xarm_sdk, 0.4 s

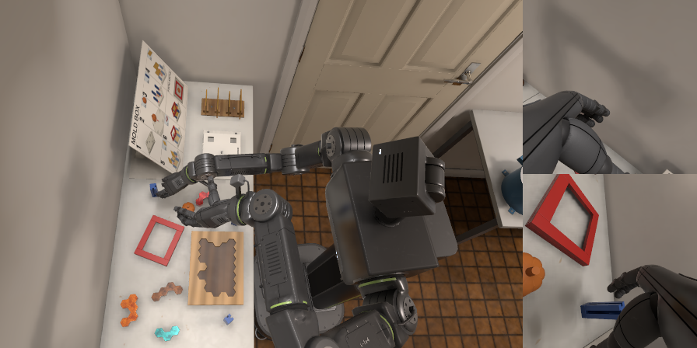R 551 -312 85, 25 -38 -89, 84 54 0, 76, tips 13 -5 104, 20 83 105, 5 84 105, -9 34 56, -18 33 50. L 478 -92 568, 36 -78 -52, -77 -56 31, 81, tips 13 10 103, 18 -89 104, 3 -90 105, -11 -90 102, -24 -88 86. Base. Camera 487 236 1432, -17 -39 -91, -98 14 13
right.set_servo_cartesian([551.1, -312.2, 85.3, 179.8, 26.9, 122.6])
right.set_gripper_position(802)
right.move_thumb(12.9, -4.8, 104.4)
right.move_index(19.7, 83.5, 105.3)
right.move_middle(5.5, 84.1, 105.3)
right.move_ring(-8.5, 34.0, 55.6)
right.move_little(-17.9, 32.7, 50.4)
left.set_servo_cartesian([477.7, -91.5, 568.5, 149.0, -52.8, -28.1])
left.set_gripper_position(850)
left.move_thumb(12.7, 10.3, 103.3)
left.move_index(17.7, -89.0, 104.3)
left.move_middle(3.3, -89.5, 105.3)
left.move_ring(-10.5, -90.1, 102.1)
left.move_little(-23.6, -87.9, 85.7)
base.move(0.0, 0.0, 0.0)

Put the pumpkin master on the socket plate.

right.set_servo_cartesian([542.8, -301.4, 87.4, 179.8, 26.8, 130.6])
right.set_gripper_position(800)
right.move_thumb(12.8, -5.0, 104.4)
right.move_index(19.7, 83.1, 105.3)
right.move_middle(5.5, 84.6, 105.3)
right.move_ring(-8.5, 33.4, 56.3)
right.move_little(-17.4, 33.1, 50.7)
left.set_servo_cartesian([477.7, -91.4, 568.5, 149.0, -52.9, -28.1])
base.move(0.1, 0.0, 0.0)
